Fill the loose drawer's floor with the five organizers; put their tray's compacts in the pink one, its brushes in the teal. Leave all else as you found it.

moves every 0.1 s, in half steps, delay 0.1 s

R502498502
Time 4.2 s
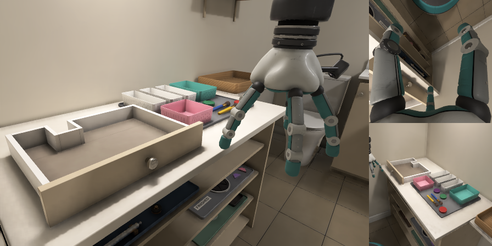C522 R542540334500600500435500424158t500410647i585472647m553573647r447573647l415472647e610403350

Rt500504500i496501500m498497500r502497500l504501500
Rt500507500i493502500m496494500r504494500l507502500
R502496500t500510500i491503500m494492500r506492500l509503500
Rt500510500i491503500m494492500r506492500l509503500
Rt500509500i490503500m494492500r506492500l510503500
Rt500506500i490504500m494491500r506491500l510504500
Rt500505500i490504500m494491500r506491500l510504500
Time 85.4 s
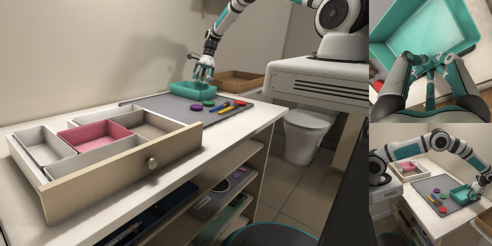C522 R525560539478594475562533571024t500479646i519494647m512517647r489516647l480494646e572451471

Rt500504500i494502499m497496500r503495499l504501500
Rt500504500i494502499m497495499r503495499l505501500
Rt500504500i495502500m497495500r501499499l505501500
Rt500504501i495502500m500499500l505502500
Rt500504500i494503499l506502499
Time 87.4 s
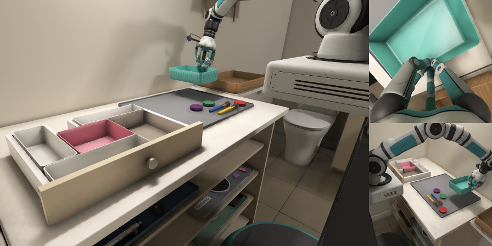C522 R524537533479595476562532572011t500490647i508498651m507514646r491513647l490497648e573436463

hold
R500498496t500503498
hold
Ri492504495
R500496496
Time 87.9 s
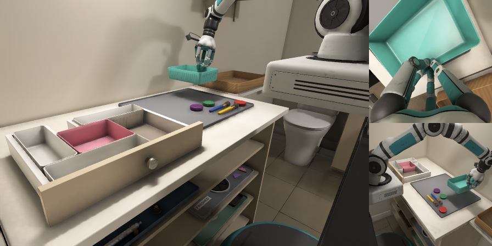C522 R523537531479595476562532572012t500490647i508498651m507514646r491513647l490497648e573433461

R499496487t500503498i492505496
R496498476
R490498454t500503498
R483496433
R479496413
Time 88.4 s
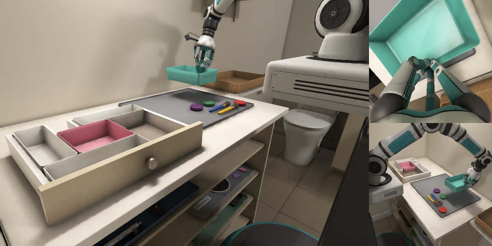C522 R521537524479595476562532572012t500490646i508498651m506514646r491513647l490497648e573430458

R476496400t500503498
R473496394497500499500
R473498392i493505496
R473498392
R473496394l505503497
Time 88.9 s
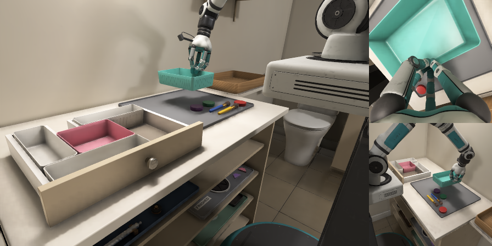C522 R514537496480595476562532572012t500490646i508498651m506514646r491513647l490497648e572417444

R473496394
R473498394
R473498394499502503500t500502498
R473498394
R475496393498500501500l504503497
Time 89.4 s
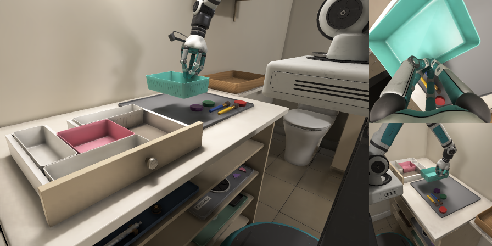C522 R505536466479595476563532571012t500489646i508499651m506514646r491513647l490497648e571409429

R473496394
R473496394
R476498395
R476498395
R474496396
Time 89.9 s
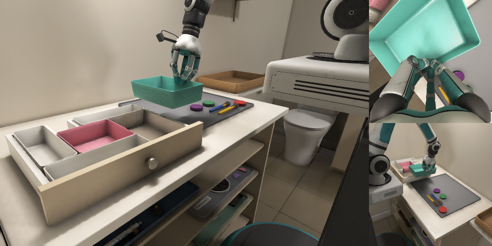C522 R498536437479595476563532571012t500489645i508499651m506514646r491513647l490497647e571404415

R474496396
R475498398
R478502412
R484508431
R491514458
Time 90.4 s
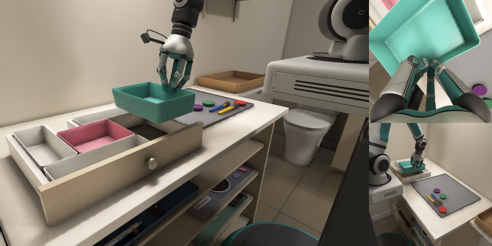C522 R490537410479595476563532571012t500489645i508499651m506514646r491513647l490497647e570403405

R498514479498502501500
R501508493
R502502499
hold
hold
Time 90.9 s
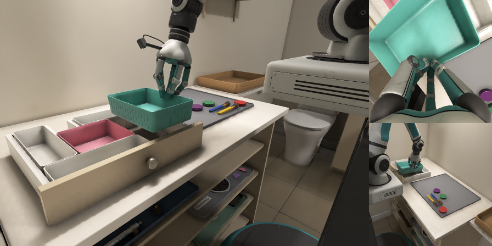C522 R489540405479595476563532570012t500489645i508499651m506514646r491513647l490497647e568404404

hold
hold
R503496501
R503496503
Ri494506497
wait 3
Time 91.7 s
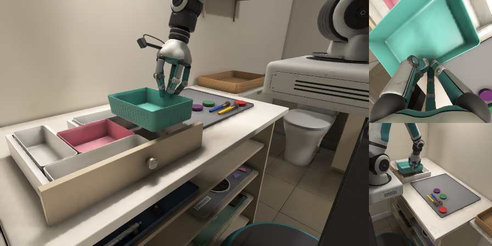C522 R489540406479595476563532570012t500489645i508499651m506514646r491513647l490497647e568404404

hold
Ri493505496
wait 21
Ri494506497
hold
hold
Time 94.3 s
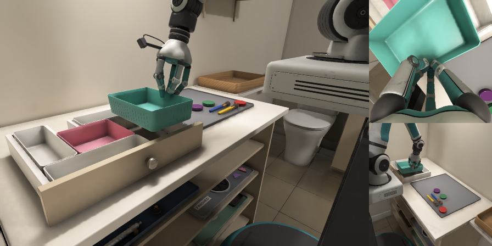C522 R489540406479595476563532570012t500489645i508499651m506514646r491513647l490497647e568404404

Rt500502498
hold
R503498501499496503500
R501500502500494504500
R499510503500492506500t500502499
